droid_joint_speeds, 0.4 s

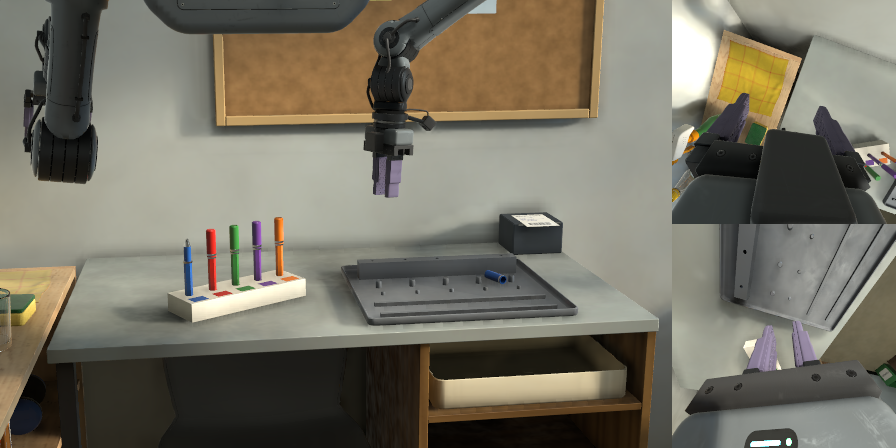R joints 87 51 -124 112 -54 -12 28, 368 -268 212, -3 5 -100, -88 -48 0, 26. L joints -2 8 9 122 4 -96 -2, 466 368 326, 40 18 -90, 17 -98 -12, 94. Torso joints 696. Base. Camera -1459 81 579, 96 -13 -23, -14 -99 0

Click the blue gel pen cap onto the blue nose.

[-0.17, 0.30, 0.06, -0.62, 0.02, 0.38, -1.95, 0.73, 0.00, 0.00, 0.00, 0.00, 0.00, 0.01, 0.00, 0.00, 0.002, 0.000, 0.000, 0.000]
